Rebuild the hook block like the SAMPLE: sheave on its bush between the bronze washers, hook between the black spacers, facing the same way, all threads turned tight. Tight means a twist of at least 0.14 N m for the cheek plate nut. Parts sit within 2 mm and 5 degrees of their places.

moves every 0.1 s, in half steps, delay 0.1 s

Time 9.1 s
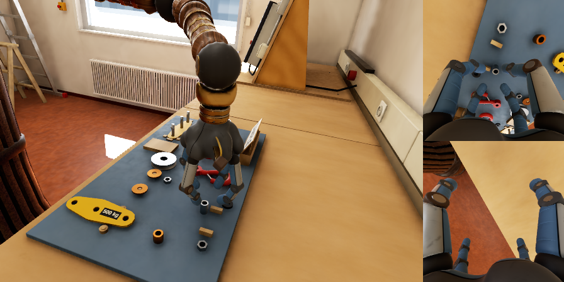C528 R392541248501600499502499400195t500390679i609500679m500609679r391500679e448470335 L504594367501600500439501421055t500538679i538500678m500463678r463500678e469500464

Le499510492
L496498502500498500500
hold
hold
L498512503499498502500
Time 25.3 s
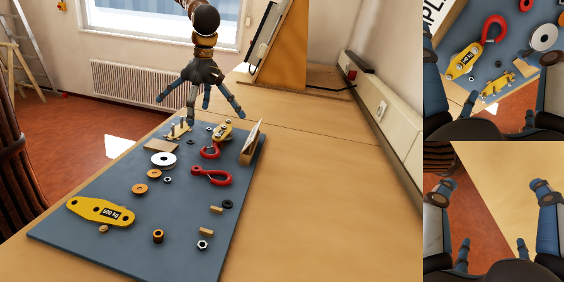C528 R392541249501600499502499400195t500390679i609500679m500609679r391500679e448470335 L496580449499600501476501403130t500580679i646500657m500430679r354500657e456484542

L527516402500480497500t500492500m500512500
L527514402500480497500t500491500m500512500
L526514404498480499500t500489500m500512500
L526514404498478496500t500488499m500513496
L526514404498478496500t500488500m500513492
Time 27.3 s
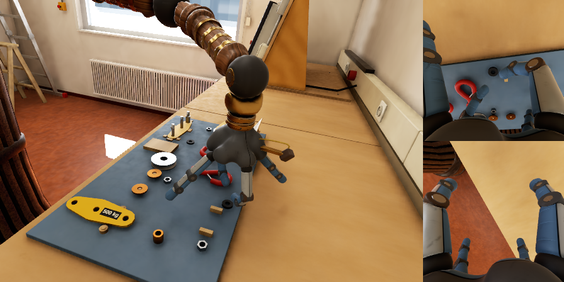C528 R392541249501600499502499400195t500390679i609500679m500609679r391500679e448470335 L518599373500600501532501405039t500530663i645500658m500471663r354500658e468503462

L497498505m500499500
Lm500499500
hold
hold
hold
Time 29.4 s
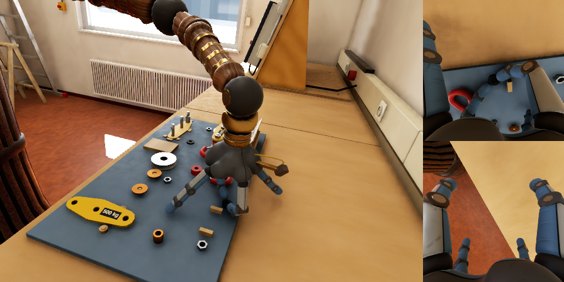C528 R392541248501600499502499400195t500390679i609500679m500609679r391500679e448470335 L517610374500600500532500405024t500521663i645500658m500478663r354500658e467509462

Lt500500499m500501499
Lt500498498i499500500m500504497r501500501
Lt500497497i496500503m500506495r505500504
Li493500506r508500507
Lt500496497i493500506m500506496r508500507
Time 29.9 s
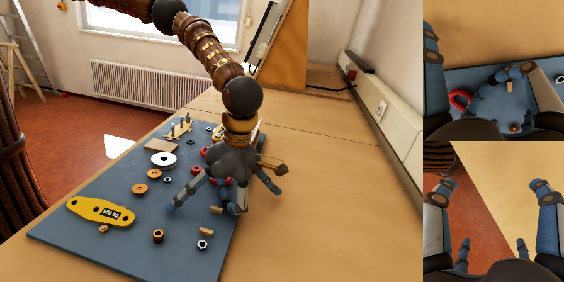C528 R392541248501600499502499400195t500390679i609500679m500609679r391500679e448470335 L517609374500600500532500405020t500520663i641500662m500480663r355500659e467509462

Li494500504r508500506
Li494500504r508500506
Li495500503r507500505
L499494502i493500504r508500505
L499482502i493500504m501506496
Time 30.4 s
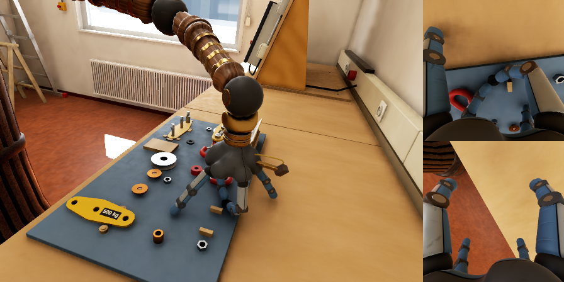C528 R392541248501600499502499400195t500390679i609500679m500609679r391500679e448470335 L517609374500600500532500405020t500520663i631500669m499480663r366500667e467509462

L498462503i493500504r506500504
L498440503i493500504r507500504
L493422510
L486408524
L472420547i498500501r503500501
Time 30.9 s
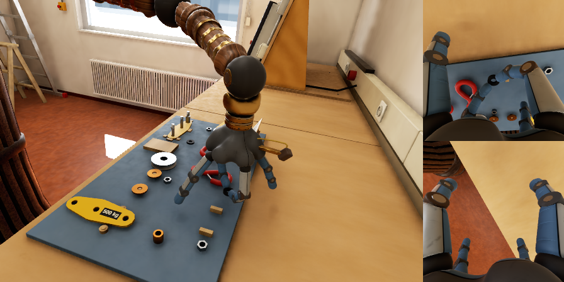C528 R392541248501600500502499400195t500390679i609500679m500609679r391500679e448470335 L517598375501600500532500405020t500520663i621500675m500480663r376500674e469502465

L457456575r503500501e510482587
L446486594
L442500601i499500500r504500502
L442506601
L440506600
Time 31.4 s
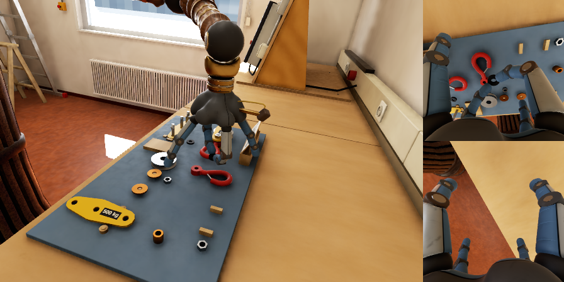C528 R392541249501600500502499400195t500390679i609500679m500609679r391500679e448470335 L506586394502600500532499405020t500520663i619500676m500480663r381500676e471494492

L441506598i497500501r502500501
L443506599500498503500
L442506601
L442506601500500503500
L442506601
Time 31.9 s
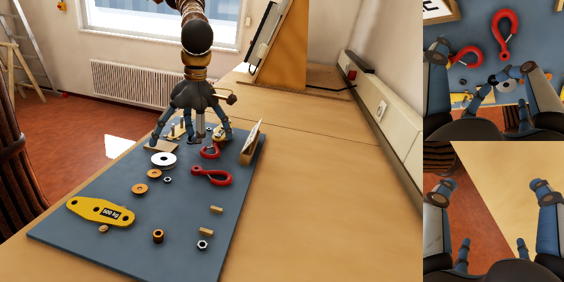C528 R392541248501600500502500400195t500390679i609500679m500609679r391500679e448470335 L490588421501600499532499405020t500520663i616500677m500480663r384500677e465492520

L442506601
L445506596e455502586
L449504586
L460508567
L473516542
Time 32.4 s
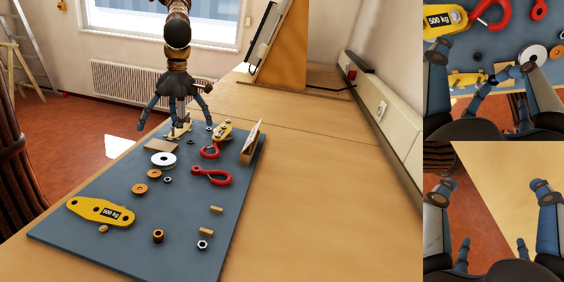C528 R392541249501600499502499400195t500390679i609500679m500609679r391500679e448470335 L475590447501600499532499405020t500520663i616500677m500480663r384500677e453490546

L486516520
hold
hold
hold
hold
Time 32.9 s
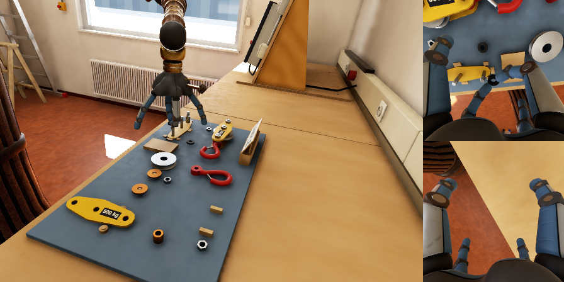C528 R392541249501600499502499400195t500390679i609500679m500609679r391500679e448470335 L472592453500600499532499405020t500520663i616500677m500480663r384500677e450491551

L497502522
L497504539
L499508540
L498510530
L499512516502502501500
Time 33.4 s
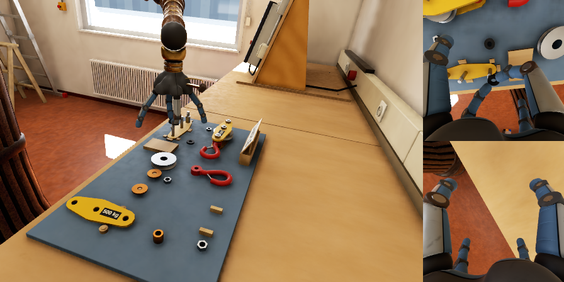C528 R392541249501600499502499400195t500390679i609500679m500609679r391500679e448470335 L472594459500600500532500405020t500520663i616500677m500480663r384500677e446491555

L499510504
L498508499500500500500
L497508500
hold
L497500500
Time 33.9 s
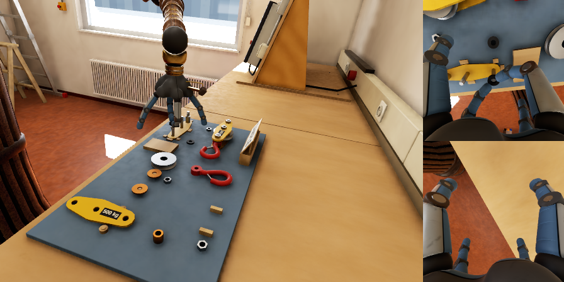C528 R392541249501600499502499400195t500390679i609500679m500609679r391500679e448470335 L472597461500600500532500405020t500520663i616500677m500480663r384500677e445492556

Lm502506496
hold
L497502500
L497514500
L499528502
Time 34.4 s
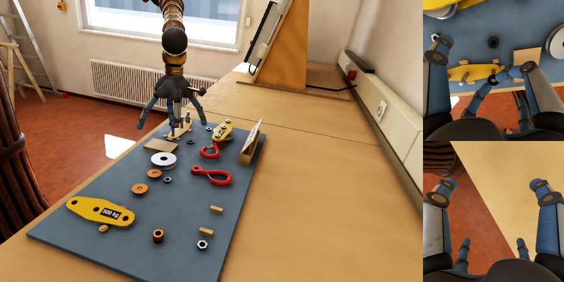C528 R392541249501600499502499400195t500390679i609500679m500609679r391500679e448470335 L472597461500600500532500405020t500520663i616500677m500480663r384500677e445492556

L497538500
L497540500
L499530502
L497520500
hold
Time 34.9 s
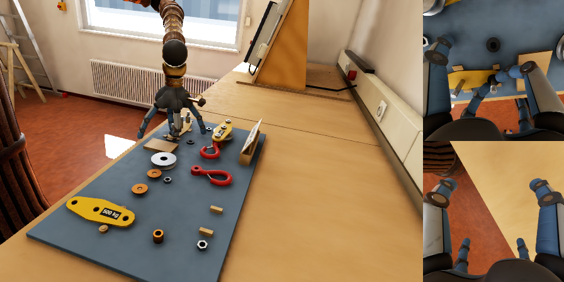C528 R392541249501600499502499400195t500390679i609500679m500609679r391500679e448470335 L472606461499600500532500405020t500520663i616500677m501480663r384500677e446498555

hold
hold
hold
Lt500498499m500503499
Lt500501500i501500500m500501500
Li501500500m500499500
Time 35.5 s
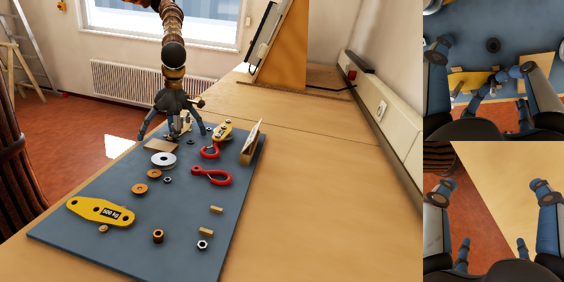C528 R392541249501600499502499400195t500390679i609500679m500609679r391500679e448470335 L472607461501600500532500405020t500520663i616500677m501480663r384500677e446498555

Lt500502500i499500500m500498500
Lt500503500i499500500m500496500
Lt500503500m500496500
Lt500508500i510500495m499491500r488500493
Lt500510500i516500491m499490500r483500490
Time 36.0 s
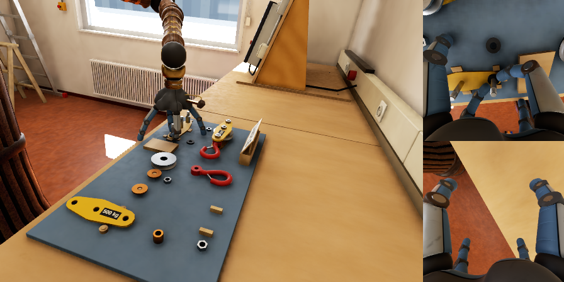C528 R392541249501600499502499400195t500390679i609500679m500609679r391500679e448470335 L472607461501600500532500405026t500523663i617500676m501477663r384500677e446499555

Li525500484m499492500r479500487
Lr484500489
Li512500491r488500491
Li507500495r491500493
hold
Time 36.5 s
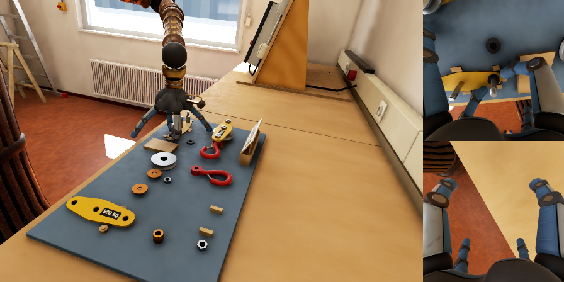C528 R392541249501600499502499400195t500390679i609500679m500609679r391500679e448470335 L472608461500600500532500405045t500533663i642500661m500468663r361500663e446499555

Lr496500497
L499492502
L499480502
L497460500
L495440497
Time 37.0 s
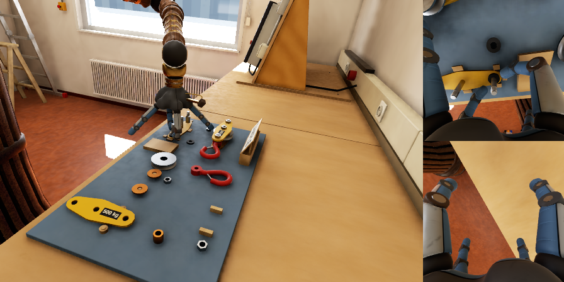C528 R392541249501600499502499400195t500390679i609500679m500609679r391500679e448470335 L472606461500600500532500405046t500533663i646500658m500467663r354500658e446497555

L494442474
L489462439500502500500e536496452
L487482410500504500500e552514426
L485496399500506500500e555520414
L484504398500506500500e553524407
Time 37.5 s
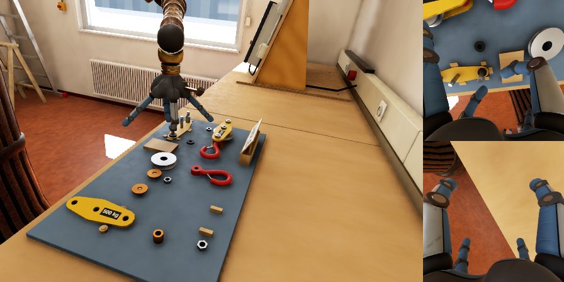C528 R392540249501600499502499400195t500390679i609500679m500609679r391500679e448470335 L470594449500600500530500405046t500533663i646500658m500467663r354500658e452493547

L484504398500504500500
L482504400500504500500
L482504400498506499500
L482504400498506499500
L484504401
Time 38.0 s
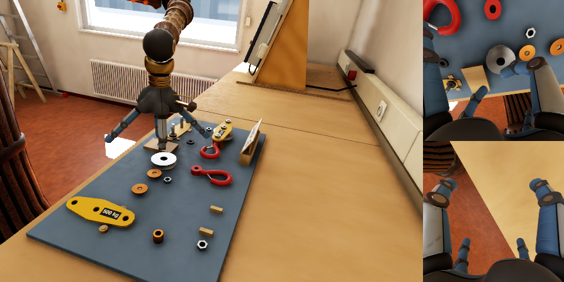C528 R392541249501600499502499400195t500390679i609500679m500609679r391500679e448470335 L466596421499600500526501403046t500533663i646500658m500467663r354500658e465498521

L484504401497504500500
L483504403497506500500
L485504409498506499500
L487504418
L489502436498502499500
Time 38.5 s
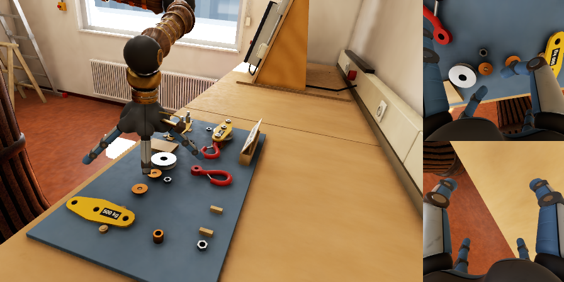C528 R392541248501600499502499400195t500390679i609500679m500609679r391500679e448470335 L462597393499600501521501402046t500533663i646500658m500467663r354500658e470502494

L491500457498502499500
L494500477
L496498492
hold
hold
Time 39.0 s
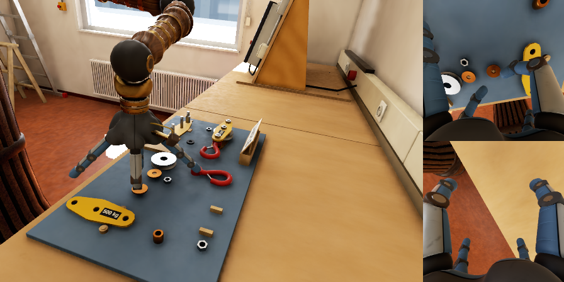C528 R392541248501600499502499400195t500390679i609500679m500609679r391500679e448470336 L461598381499600500520501402046t500533663i646500658m500467663r354500658e470503482

hold
L499516502
L499532502e495530497
L498538503498502499500
L499534504
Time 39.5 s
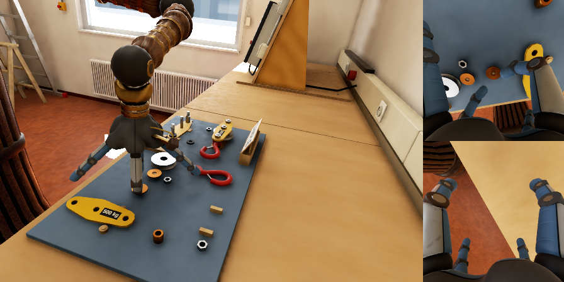C528 R392541248501600499502499400195t500390679i609500679m500609679r391500679e448470335 L461601381499600500520500402046t500533663i646500658m500467663r354500658e470505482

L498526503
L499518502
hold
hold
hold
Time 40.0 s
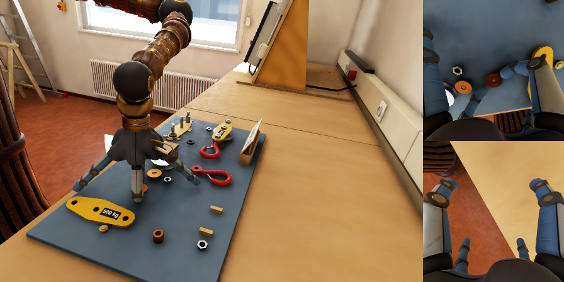C528 R392541248501600499502499400195t500390679i609500679m500609679r391500679e448470335 L461608381500600500519500402046t500533663i646500658m500467663r354500658e469509482

L498498503
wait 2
Lt500496500m500505500
hold
Lt500497500m500505500
Lt500495500m500505500
Lt500495500m500505500
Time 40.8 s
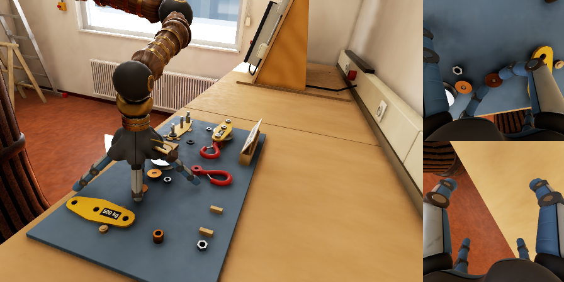C528 R392541248501600499502499400195t500390679i609500679m500609679r391500679e448470335 L461608381500600499519499402038t500529663i646500658m500472663r354500658e469509482

Lt500495500m500505500
Lt500499499m500502498
Lt500498498i497500502m500506496r503500502
Lt500497497i494500505r506500506
Li492500506m499506497r508500506
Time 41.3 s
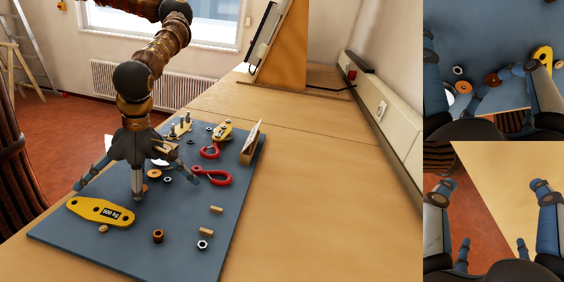C528 R392541248501600499502499400195t500390679i609500679m500609679r391500679e448470335 L461608381500600499519499402033t500527663i644500659m501474663r356500659e469509482

Lt500496498i492500506m499507497r508500506
Li492500506m500507496r508500506
Li492500506r508500506
L498494503i492500505r508500505
L498484503i492500505r508500505
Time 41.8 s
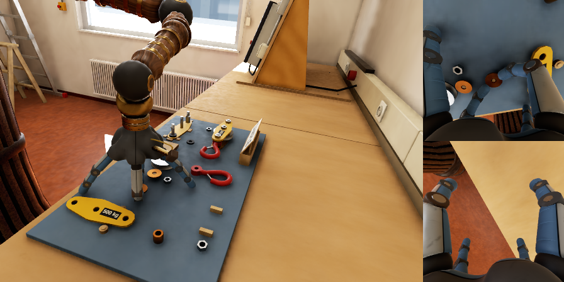C528 R392541248501600499502499400195t500390679i609500679m500609679r391500679e448470335 L461608381500600499519500402033t500527663i633500668m500474663r367500668e469509482

L499468502t500495497i492500505r508500505
L499448502i492500505r508500505
L501440520i491500505r509500505
L505444552500498500500
L511462581500496500500
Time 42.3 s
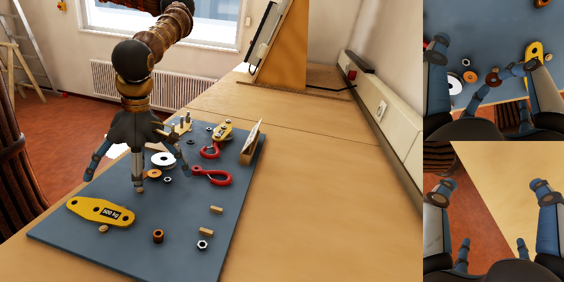C528 R392541248501600500502500400195t500390679i609500679m500609679r391500679e448470335 L461596384500600499519499402033t500527663i620500675m500474663r380500675e470503485

L516482599502494501500i497500501r503500501
L517496605502494501500
L517500605
L517500605502496501500
L516498606502494501500e471496597
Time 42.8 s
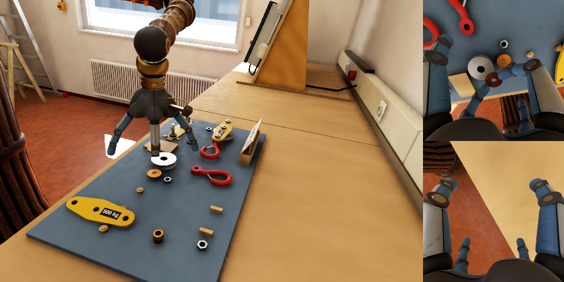C528 R392541249501600499502499400195t500390679i609500679m500609679r391500679e448470335 L466593411500600499523499403033t500527663i616500677m500474663r384500677e468498510

L514498605
L514498605500496500500
L517498605500494500500
L517500605502494501500
L516500606
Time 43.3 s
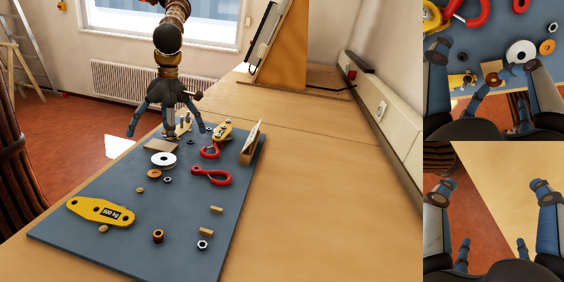C528 R392541249501600500502500400195t500390679i609500679m500609679r391500679e448470335 L471593440500600499528499404033t500527663i616500677m500474663r384500677e458495538

L517498605503496500500
L514498598501494498500
L513498590
L511498571502498501500
L507498549502498501500e476502524
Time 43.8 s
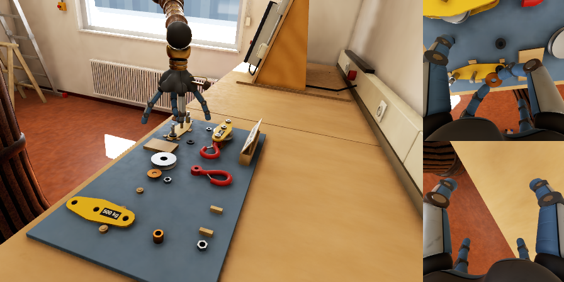C528 R392540249501600499502499400195t500390679i609500679m500609679r391500679e448470335 L476593467500600500531500405033t500527663i616500677m500474663r384500677e443489559

L503500527e487506515
L500500510
hold
hold
hold
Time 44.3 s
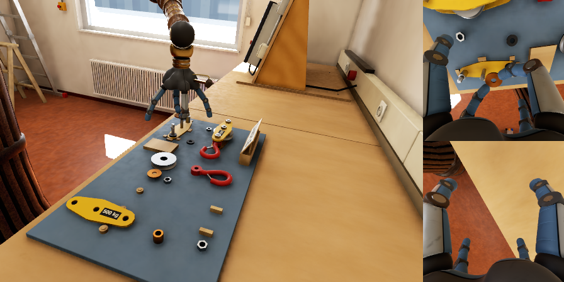C528 R392540249501600499502499400195t500390679i609500679m500609679r391500679e448470335 L477593472500600500532500405033t500527663i616500677m500474663r384500677e439489564

hold
hold
hold
L498500499i499500500m501506497r501500500
hold
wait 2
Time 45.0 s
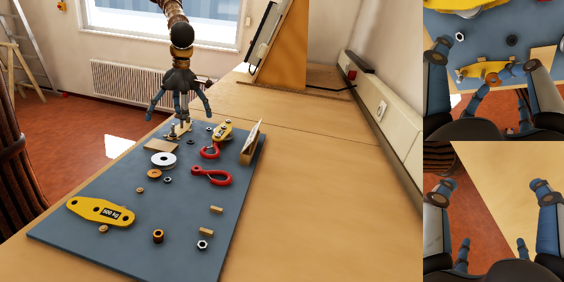C528 R392541249501600499502499400195t500390679i609500679m500609679r391500679e448470335 L477593472500600500532500405033t500526663i615500677m501474664r385500677e439489563

L502498518
L505500535
L506502536498498499500
L505506528
L501508516500500500500
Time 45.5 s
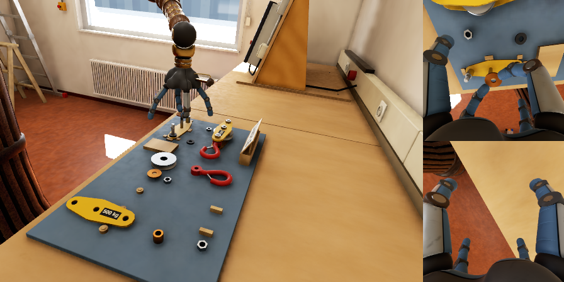C528 R392540249501600499502499400195t500390679i609500679m500609679r391500679e448470335 L478594478500600500533500406033t500526663i615500677m501474664r385500677e435488567

L499510504
L498510499
L497508498
hold
hold
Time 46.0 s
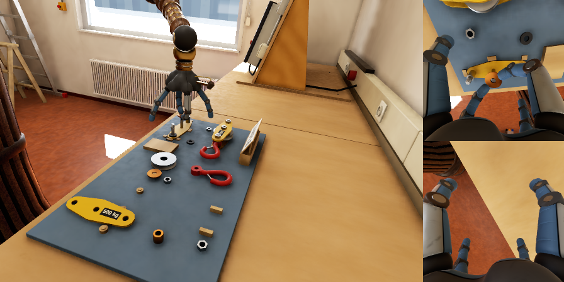C528 R392541249501600499502499400195t500390679i609500679m500609679r391500679e448470335 L479596479500600500533500405033t500526663i615500677m501474664r385500677e435490567

hold
hold
L496498499m499507496
hold
L496500499
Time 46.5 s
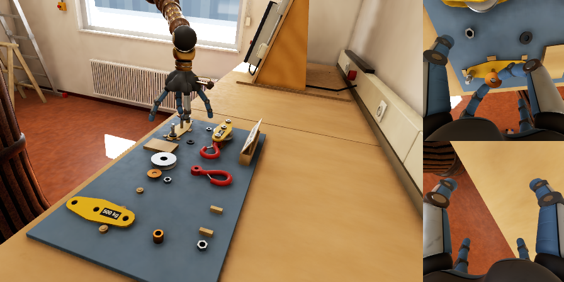C528 R392540249501600499502499400195t500390679i609500679m500609679r391500679e448470335 L478596479500600500533500405033t500526663i615500677m501474664r385500677e435490567

hold
hold
hold
L498512499
L498530499
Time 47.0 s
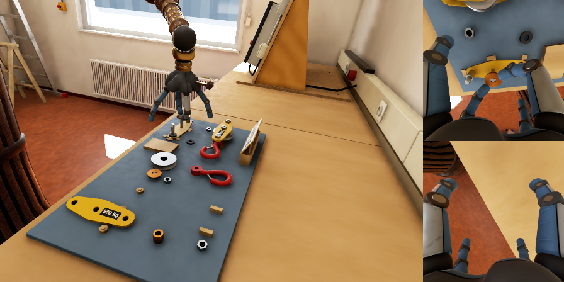C528 R392540249501600499502499400195t500390679i609500679m500609679r391500679e448470335 L478597479500600500533500405033t500526663i615500677m500474664r385500677e434490567

L496540499
L497540500
L498530499
L497520500
L497508500
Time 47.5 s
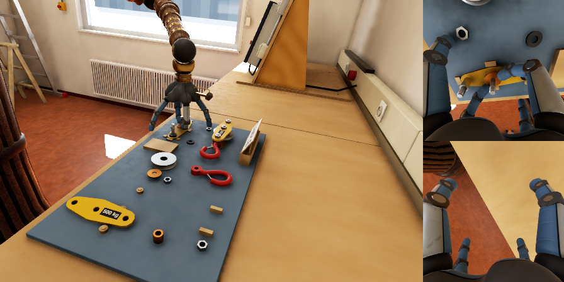C528 R392540249501600499502499400195t500390679i609500679m500609679r391500679e448470335 L478607479500600500533500405032t500525662i615500677m500474664r385500677e436496566

Lm501508495
hold
hold
Lt500498499m501504498
Lt500499500m500500501
Lt500501500m500499500
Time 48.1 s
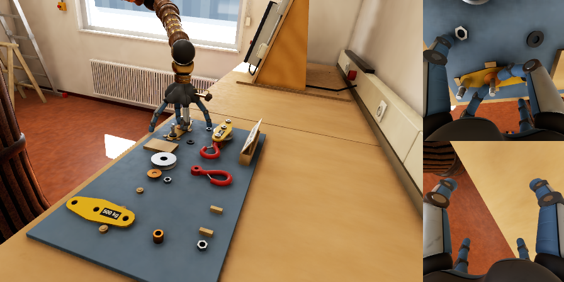C528 R392541249501600499502499400195t500390679i609500679m500609679r391500679e448470335 L478607479501600500532500405032t500525663i616500677m500474664r385500677e435497566

Lt500502500m500498500
Lt500504500m500497500
Lt500504500i502500499m500496500r498500499
Lt500505500i511500495m500494499r487500493
Lt500504500i524500486r483500491
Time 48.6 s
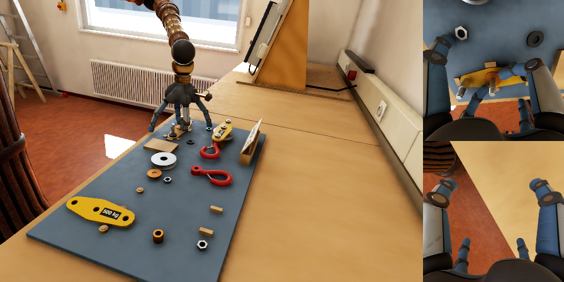C528 R392541249501600499502499400195t500390679i609500679m500609679r391500679e448470335 L478607479501600500533500405039t500529663i616500676m500471664r384500676e435497566

Li522500486m500497499r478500487
Li519500486r483500489
Lr486500490
Li506500496
L497492500i503500498r495500496
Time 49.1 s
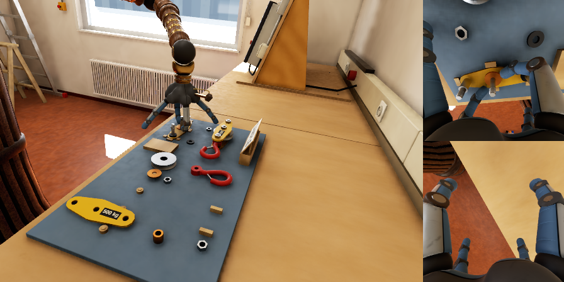C528 R392540249501600499502499400195t500390679i609500679m500609679r391500679e448470335 L478607479500600500533500405046t500532663i643500659m500467663r357500660e435497566

L498478499
L498458499
L497440500i502500498
L497438500i504500496
L497450500
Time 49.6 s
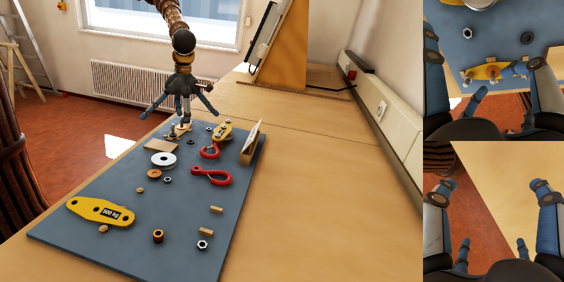C528 R392540249501600499502499400195t500390679i609500679m500609679r391500679e448470335 L478597479501600500533500405046t500532663i643500661m500467663r354500658e435491567

L498470499
L500488500i503500497
hold
hold
Li503500497
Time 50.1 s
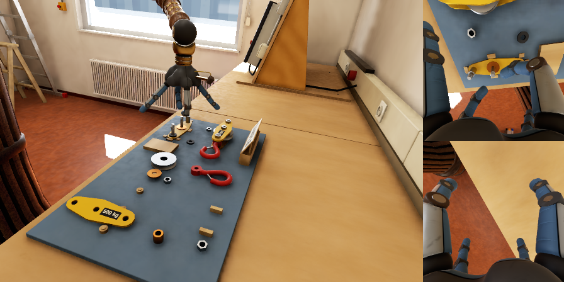C528 R392541249501600499502499400195t500390679i609500679m500609679r391500679e448470335 L478592479500600500533500405046t500532663i642500661m500467663r354500658e434486568

Lt500504503i502500498m500497503r501500501
Lt500520513i494500505m500481513r510500508
L497498500t500544519i482500512m500453519r521500515
Lt500563514i473500515m500437514r530500518
Lt500557504i476500512m500442504r527500514
Lt500535497i484500506
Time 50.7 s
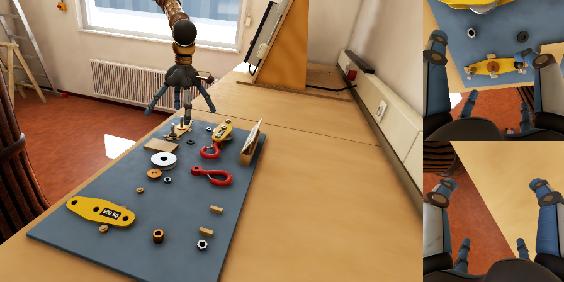C528 R392541249501600499502499400195t500390679i609500679m500609679r391500679e448470335 L478592479500600500533500405149t500585683i621500675m500416683r378500674e434486568

Lt500515497m500483497
Lt500506498i497500501m500494498
hold
hold
Lt500499500
